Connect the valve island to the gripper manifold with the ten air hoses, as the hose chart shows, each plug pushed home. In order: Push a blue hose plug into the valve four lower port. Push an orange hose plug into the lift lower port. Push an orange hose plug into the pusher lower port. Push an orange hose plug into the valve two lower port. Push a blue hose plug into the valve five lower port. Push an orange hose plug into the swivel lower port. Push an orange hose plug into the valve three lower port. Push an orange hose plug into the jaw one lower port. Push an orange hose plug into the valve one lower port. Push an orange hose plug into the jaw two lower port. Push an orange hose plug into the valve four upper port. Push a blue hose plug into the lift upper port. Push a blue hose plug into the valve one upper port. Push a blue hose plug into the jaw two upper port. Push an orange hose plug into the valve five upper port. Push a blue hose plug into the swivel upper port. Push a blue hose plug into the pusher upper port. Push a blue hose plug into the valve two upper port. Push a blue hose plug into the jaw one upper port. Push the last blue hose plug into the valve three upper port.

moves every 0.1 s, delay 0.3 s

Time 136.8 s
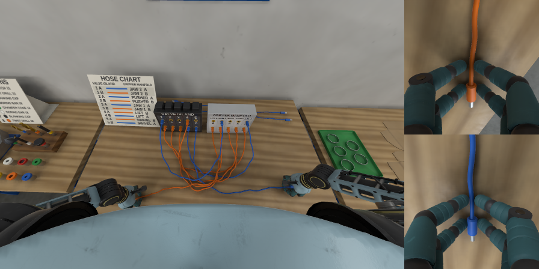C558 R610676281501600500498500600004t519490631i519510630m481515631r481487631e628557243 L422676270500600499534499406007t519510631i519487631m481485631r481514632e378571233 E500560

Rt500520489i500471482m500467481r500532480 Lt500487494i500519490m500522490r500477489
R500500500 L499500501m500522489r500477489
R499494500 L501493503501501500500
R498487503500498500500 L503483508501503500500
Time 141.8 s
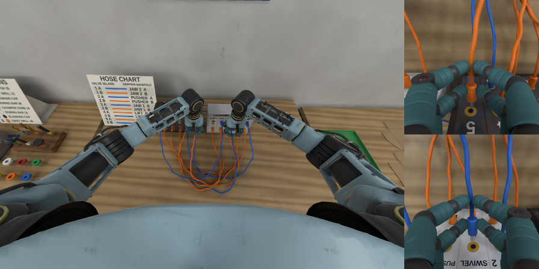C559 R540646344500600502400500504002t519490630i519509630m481513631r481489631e592586286 L493646346500600502400499503003t519508630i519490630m481488631r481513631e435590295 E500560

R500499508 L500501507500502500500
R500499510 L500500509
R500499509 L500500508
R500499507 L499499507
R500499506 L499499506
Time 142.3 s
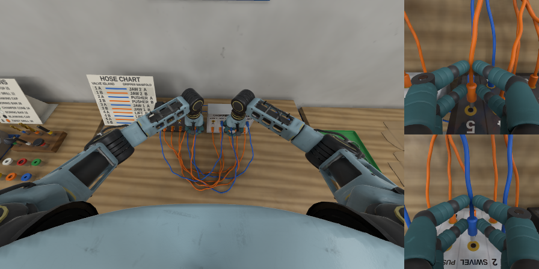C559 R541646345500600502400500504002t519490630i519509630m481513631r481489631e591586287 L493647348500600502400499505003t519508630i519490630m481488631r481513631e436589296 E500560

R499499505 L499499505
R499499505 L499499505
R500499504 L499500504
hold
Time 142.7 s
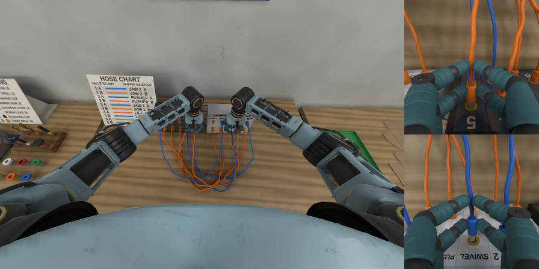C559 R541646348500600502400500505002t519490630i519509630m481513631r481489631e590586288 L493647350500600502400499505003t519508630i519490630m481488631r481512631e437588296 E500560

hold
hold
hold
R500499503500502500500 L499499503500499500500
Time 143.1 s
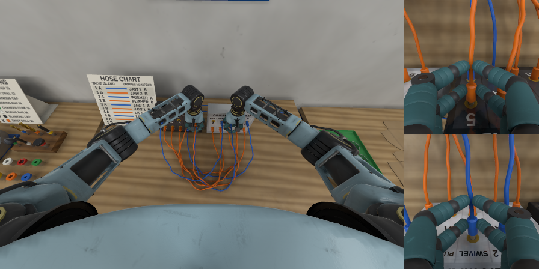C558 R541646350500600502400500504002t519490630i519509630m481513631r481489631e589585289 L493647352500600502400499505003t519508630i519490630m481488631r481512631e438587297 E500560

R500500507 L500500506499498500500
R500500512501502500500 L500500512
R500500516 L500500516
R500499515 L499499516
R501500515 L499500514500499500500
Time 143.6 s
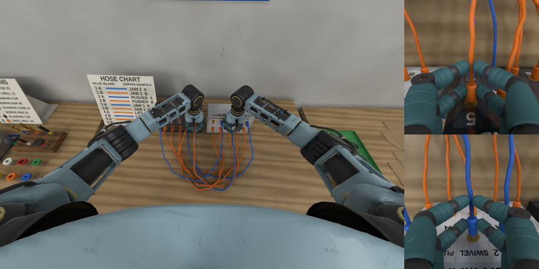C558 R541646350500600501400500505002t519490630i519509630m481513631r481489631e588585290 L493647352500600502400499505003t519508630i519490630m481488631r481512631e439587298 E500560

L499500513
R500500509 L499501511
R500500503r500528484 L499501505
R500500498 L498501499
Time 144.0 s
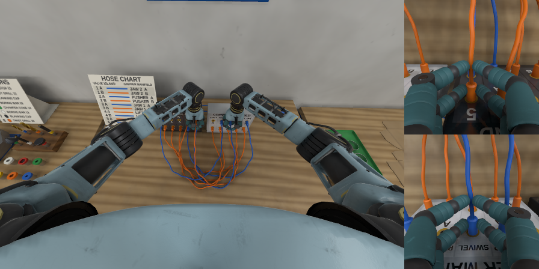C558 R541646355500600502400500506002t519490630i519509630m481513631r481489631e585585294 L494647357500600500400500504003t519508630i519490630m481488631r481512631e443585302 E500560

R500500497 L498501498
R500500497 L498501498
hold
hold
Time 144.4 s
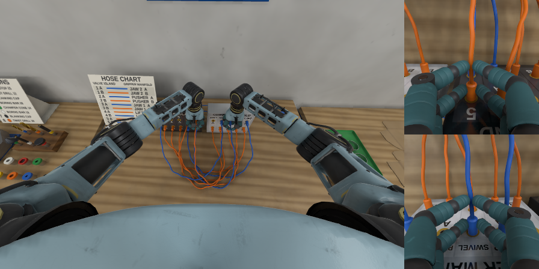C558 R541646353500600502400500506002t519490630i519509630m481513631r481489631e587585292 L494647355500600501400500503003t519508630i519490630m481488631r481512631e441586300 E500560

Ri500475486
hold
Rt500515493i500478488m500474486r500525486 Lt500489495i500516492m500519491r500481491
Rt500506497i500490495m500486493r500513493 Lt500498498i500506497m500509496r500491496
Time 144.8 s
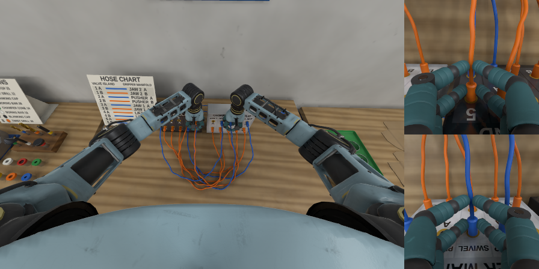C558 R541646352500600502400500506002t519490630i519509630m481513631r481489631e587585290 L493647354500600501400500503003t519508630i519490630m481487631r481512631e440586298 E500560

Rt500495500i500505500m500500499r500498499 Lt500507500i500495500m500498499r500503499
Rt500491501i500510501m500505500r500492500 Lt500510501i500491501m500494500r500507500
Rt500490502i500512502m500505500r500491501 Lt499511501i500490501m500494500r500508500
Rt500494501i500508501m500505500 Lt500506501i500494501m500495501r500506501
Ri500503500m500502500r500497500 Lt500502500m500498500r500502500
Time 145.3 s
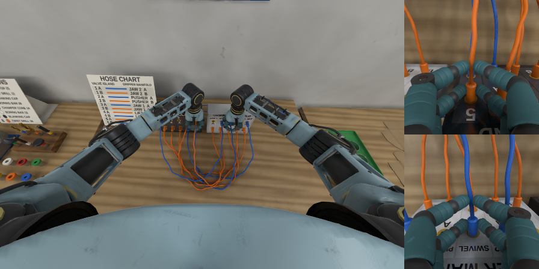C559 R541646352500600502400500506004t519490630i519509630m481515631r481488631e588585290 L493647354500600501400500503005t519510630i519489630m481486631r481513630e440586298 E500560

hold
Rt500501500r500501500 Lt500499500m500501500
hold
R499495497 L500495497
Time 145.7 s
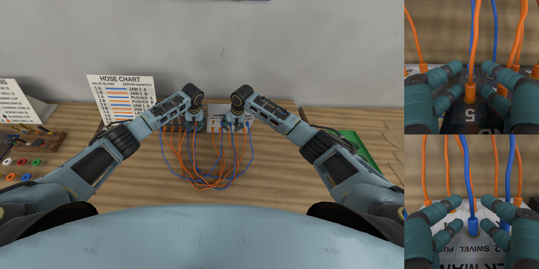C559 R541646351500600502400500506023t519480631i519519631m481520631r481480631e588585290 L493647353500600501400499503023t519519631i519481631m481480631r481519631e440586298 E500560

R499487494 L500488494
R499480487499504500500 L499482488500497500500
R499478479499509500500 L497478479500493500500
R501480471499515500500 L496479470500487500500
R501483466499520500500e517501488 L494481463500483500500
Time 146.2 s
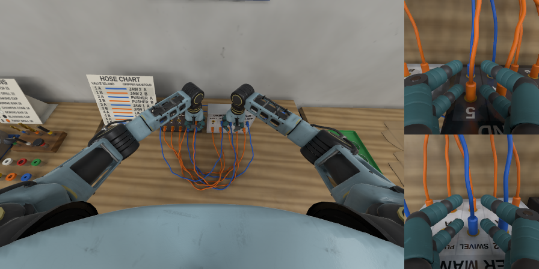C559 R541643350500600502400500507022t519481631i519519631m481520631r481481631e589585289 L493644352500600501400500503022t519519631i519481631m481481631r481519631e439586297 E500560

R504487466499523500500e517501487 L489484459499480500500
R508490470499524500500 L482487459499478500500
R513495476498524500500 L472489461499478500500e467510481
R519499483498524500500 L463492463499479500500
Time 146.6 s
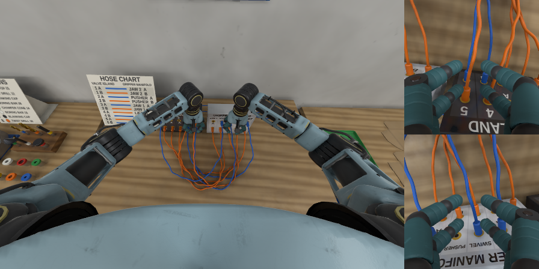C559 R541637340500600502404500527022t519481631i519519631m481520631r481481631e595585285 L492637342500600501401500486022t519519631i519481631m481481631r481519631e431590294 E500560

R525503490499524500500 L455493466499480500500
R531505496499524500500 L451495468499481500500e453499474
R536507501500525500500 L449495469499481501500e450491474
R538508503500525500500 L449496470499482501500e451487472
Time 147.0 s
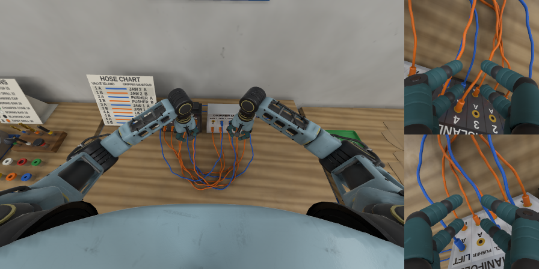C559 R547637334500600500415500552022t519481631i519519631m481520631r481481631e601585280 L481634330500600501407501462022t519519631i519481631m481481631r481519631e419594286 E500560

R539509504500524500500 L448496470498482501500
R539509504500524499500 L448496470498482500500
R539509504500524499500 L448496470499482500500
R539509504500524499500 L448496470499482500500
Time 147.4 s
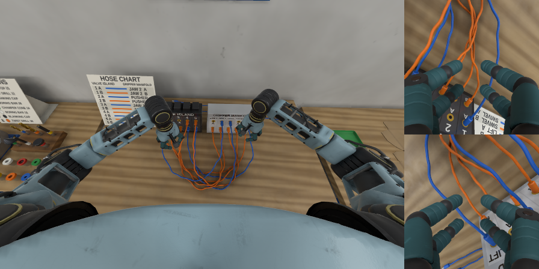C559 R559639335500600500433500574022t519481631i519519631m481520631r481481631e606584275 L464633320500600501417500444022t519519631i519481631m481481631r481519631e402590277 E500560

R539509504500524500500 L448496471499482501500
R540509504500524500500 L448495471499482501500
R540509505501524500500 L448495471499482501500
R540509505501524499500 L448496471499482500500
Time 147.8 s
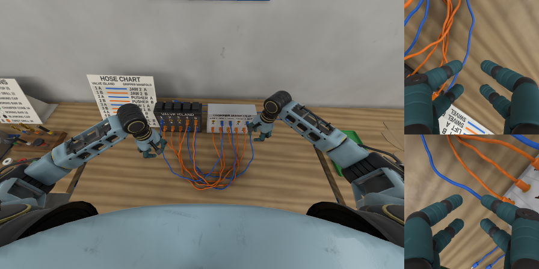C558 R572643337500600499455501589022t519481631i519519631m481520631r481481631e610583271 L447632311500600500430500428022t519519631i519481631m481481631r481519631e387582264 E500560

R540508505501524499500 L448497471500482500500
R541508505500524499500 L448498472500483500500
R542509505500524500500 L448498472500483500500
R542509505500524500500 L448497472499483500500e509410485
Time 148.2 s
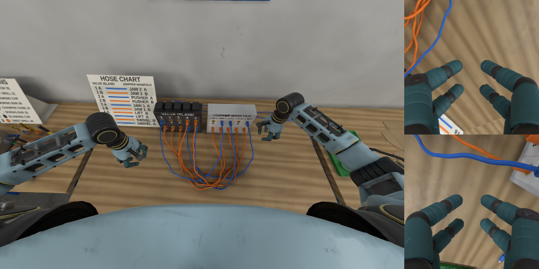C558 R585646339500600500481500598022t519481631i519519631m481520631r481481631e613582268 L430631302500600500447500415022t519519631i519481631m481481631r481519631e375560251 E500560

R543513505501524500500 L447495472499482500500e515424482
R544520505501524499500 L447492472500482500500
R543528504501521499500 L447491472500482501500
R538535503501516499500 L448491472500482501500
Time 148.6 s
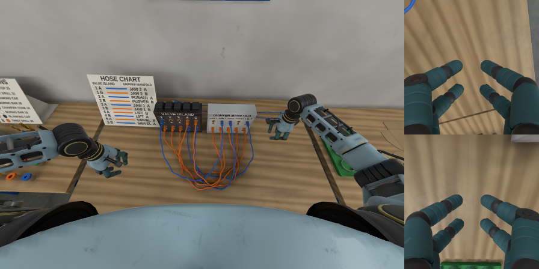C558 R599649341500600499509501600022t519481631i519519631m481520631r481481631e613582267 L413630294500600500464500407022t519519631i519481631m481481631r481519631e376529245 E500560

R532537502501512499500 L453493476500484501500
R525534501500508499500 L462495480500487500500
R517526500500505499500 L473497486500491500500
R509515500
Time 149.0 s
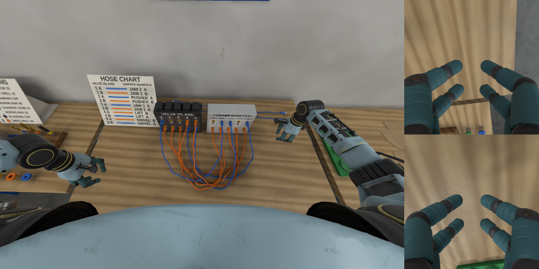C558 R612659342499600499530501595022t519481631i519519631m481520631r481481631e611584269 L396628285500600500484500401022t519519631i519481631m481481631r481519631e382513239 E500560

L493499495
hold
hold
hold
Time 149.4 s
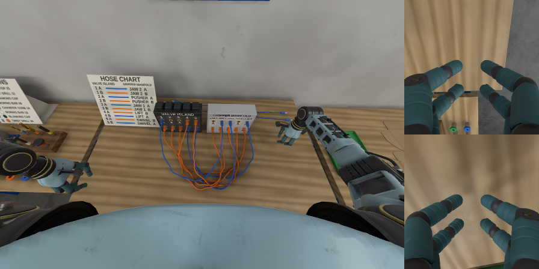C558 R616666342500600499534501594022t519481631i519519631m481520631r481481631e608586271 L389627282500600500491500400022t519519631i519481631m481481631r481519631e384511236 E500560

hold
hold
L501500499
hold
hold
L501500499
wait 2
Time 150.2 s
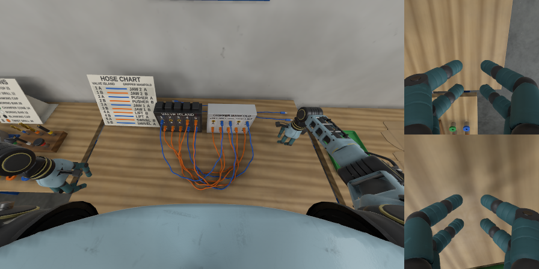C558 R616666342500600499534501594022t519481631i519519631m481520631r481481631e608586271 L389627282500600500491500400022t519519631i519481631m481481631r481519631e384511236 E500560

hold
B501497502
B503488508
R501500499 B507476516
B512465523
B515456529
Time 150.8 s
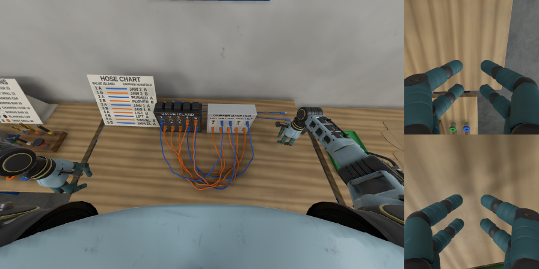C558 R617666342501600499534500594022t519481631i519519631m481520631r481481631e610586272 L390627282500600500491500400022t519519631i519481631m481481631r481519631e386511236 E500560

B517449533
B518445536
B519444537
B518446536
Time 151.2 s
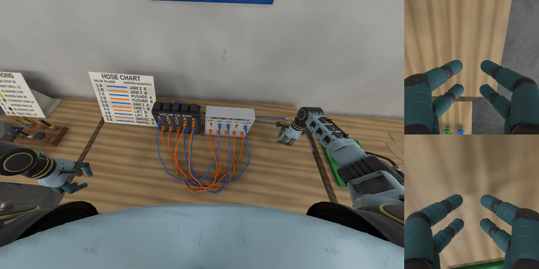C558 R618666343500600499534500594022t519481631i519519631m481520631r481481631e609586272 L391627282500600500491500400022t519519631i519481631m481481631r481519631e386511237 E500560

B516451533
B513459527
B510469520
B506481513
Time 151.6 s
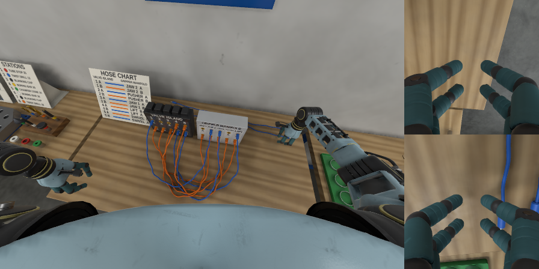C558 R616666342500600499534501594022t519481631i519519631m481520631r481481631e609586273 L389627282499600500491500400022t519519631i519481631m481481631r481519631e386511236 E500560

hold
hold
hold
hold
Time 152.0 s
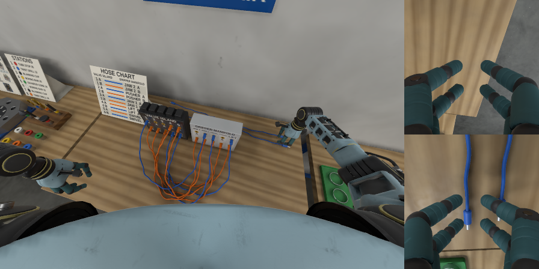C559 R615667342500600499534501594022t519481631i519519631m481520631r481481631e606586270 L388627282499600500491500400022t519519631i519481631m481481631r481519631e382511236 E500560

hold
hold
hold
hold
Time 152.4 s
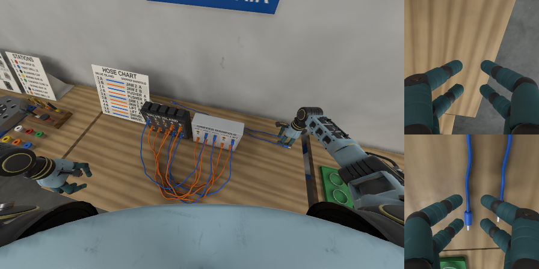C558 R617666342501600499534500594022t519481631i519519631m481520631r481481631e609586271 L390627282500600500491500400022t519519631i519481631m481481631r481519631e385511237 E500560

hold
R501504495
R504511493
R506519490501501500500
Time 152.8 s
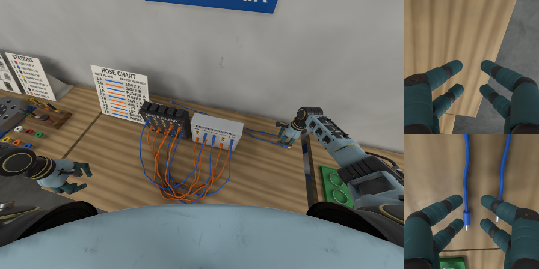C558 R616666342500600499534501594022t519481631i519519631m481520631r481481631e608586271 L389627282500600500491500400022t519519631i519481631m481481631r481519631e384511236 E500560

R506522490
R504522492
R501518495
R500512498
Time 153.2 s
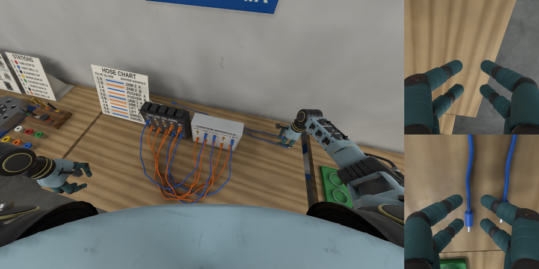C558 R618670340500600500534500594022t519481631i519519631m481520631r481481631e607587270 L390627282500600500491500400022t519519631i519481631m481481631r481519631e384511236 E500560

R500505499
hold
hold
R500501499t500505500i500496501m500495500r500505500
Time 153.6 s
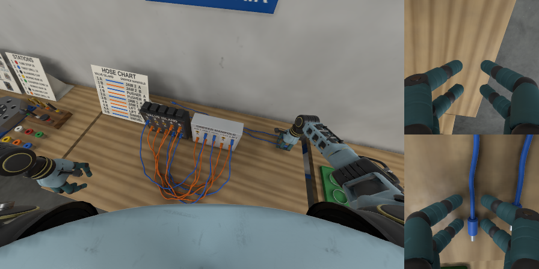C558 R618676339500600500535500594022t519481631i519519631m481520631r481481631e606589271 L390627282500600500491500400022t519519631i519481631m481481631r481519631e384511236 E500560

hold
Rt500505500i500496500m500495500r500505500
Rt500505500i500495500m500495500r500505500
Rt500505500i500494500m500495500r500505500
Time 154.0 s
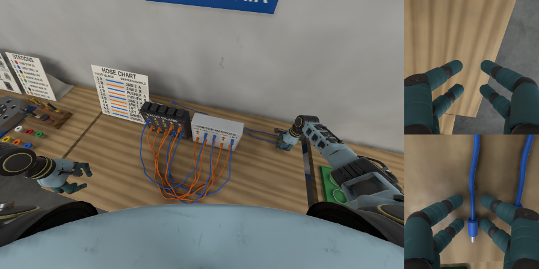C558 R618676339500600500535500594016t519484631i519517631m481517631r481484631e606589271 L390627282500600500491500400022t519519631i519481631m481481631r481519631e384511237 E500560

Rm500500499r500501500
Rt500504498i500494497m500492497r500508497
Rt500512494i500482491m500478490r500522490
R500500499t500510495i500484492m500481492r500519491
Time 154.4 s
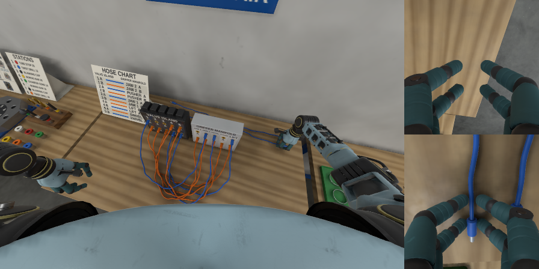C558 R618676339500600500535500594007t519490631i519512631m481514632r481486632e606589271 L390627282500600500491500400022t519519631i519481631m481481631r481519631e384511237 E500560

R500491498t500513494i500480490m500477489r500523489
R500479496t500514493i500479489m500476488r500524488
R500463489
R500452481500499500500r500524488
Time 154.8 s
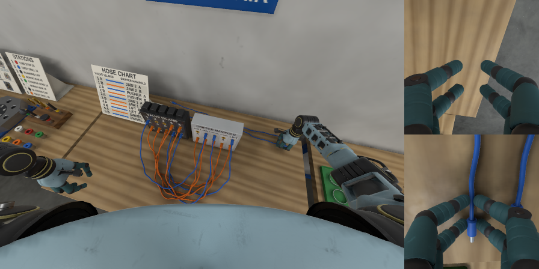C558 R618676339501600500535500594003t519491630i519510630m481513631r481488631e606589270 L390627282500600500491500400022t519519631i519481631m481481631r481519631e384511236 E500560

R500444475500498501500
R500440472
R499440469499498501500
R499441467499498501500
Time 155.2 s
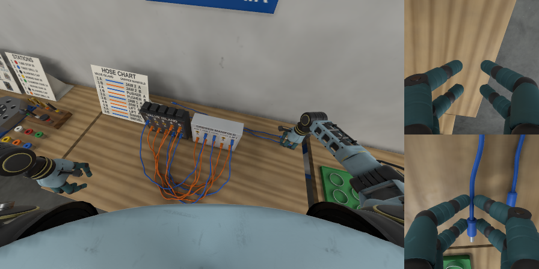C558 R618664335501600501534499594003t519491630i519510630m481512631r481488631e612585264 L389627282500600500491500400022t519519631i519481631m481481631r481519631e384511236 E500560

R499445461499497501500
R499449455499496501500
R498458447498496501500e513397479
R497466442498496501500
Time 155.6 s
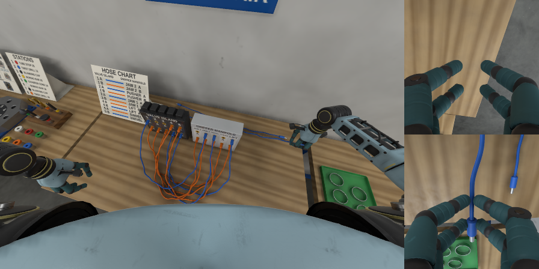C558 R618645326501600502532498595003t519491630i519510630m481512631r481488631e623572253 L389627282500600500491500400022t519519631i519481631m481481631r481519631e384511236 E500560

R497477437498496501500
R499485436498497501500
R500492443499498501500
R500496455499498501500
